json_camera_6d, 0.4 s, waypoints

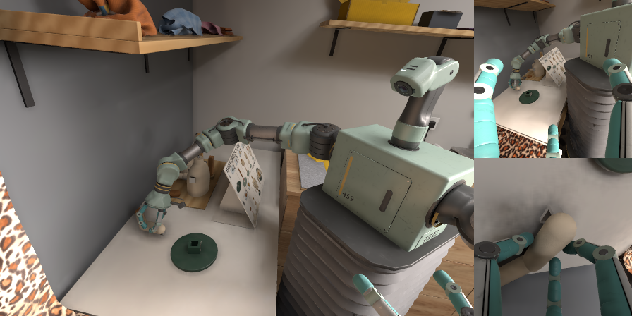R -333 264 935, -33 94 12, -33 0 -94, 37, tips 0 -39 146, 16 14 144, -15 12 143. L 221 206 346, -22 -41 89, 93 -37 5, 142, tips 0 82 147, 71 -41 147, -71 -41 147. Base. Camera 731, 8 -88 -47
{"right": {"position": [-0.333, 0.264, 0.935], "rotation": [0.885, 0.347, -0.311, -0.333, 0.003, -0.943], "gripper": 0.037, "thumb": [0.000, -0.039, 0.146], "index": [0.016, 0.014, 0.144], "middle": [-0.015, 0.012, 0.143]}, "left": {"position": [0.221, 0.206, 0.346], "rotation": [-0.308, -0.833, -0.460, 0.927, -0.372, 0.053], "gripper": 0.142, "thumb": [0.000, 0.082, 0.147], "index": [0.071, -0.041, 0.147], "middle": [-0.071, -0.041, 0.147]}, "base": [0.000, 0.000, 0.000]}

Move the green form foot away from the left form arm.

{"right": {"position": [-0.333, 0.264, 0.935], "rotation": [0.885, 0.347, -0.311, -0.333, 0.004, -0.943], "gripper": 0.076, "thumb": [0.000, -0.050, 0.146], "index": [0.038, 0.023, 0.146], "middle": [-0.038, 0.022, 0.146]}, "left": {"position": [0.221, 0.206, 0.345], "rotation": [-0.308, -0.833, -0.460, 0.927, -0.372, 0.054], "gripper": 0.142, "thumb": [0.000, 0.082, 0.147], "index": [0.071, -0.041, 0.147], "middle": [-0.071, -0.041, 0.147]}, "base": [0.000, 0.000, 0.000]}
